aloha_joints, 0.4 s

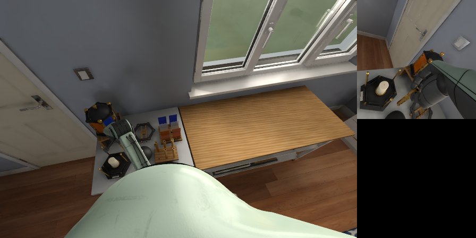R joints -24 8 110 11 -82 -16, 536 265 1029, 0 0 -100, 74 67 0, 7, tips 19 43 148, 31 69 150, 8 69 150, -13 51 68. Torso joints 818. Base. Camera 101 -13 1787, 56 -10 -82, -18 -98 0
[-0.419, 0.138, 1.914, 0.190, -1.433, -0.286, 0.06, 0.019, 0.043, 0.148, 0.031, 0.069, 0.150, 0.008, 0.069, 0.150, -0.013, 0.051, 0.068, 0.818, 0.000, 0.000, 0.000]

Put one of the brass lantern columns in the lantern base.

[-0.567, 0.311, 1.800, 0.106, -1.468, -0.148, 0.00, 0.021, 0.055, 0.145, 0.029, 0.061, 0.147, 0.008, 0.063, 0.147, -0.013, 0.051, 0.068, 0.818, 0.000, 0.000, 0.000]
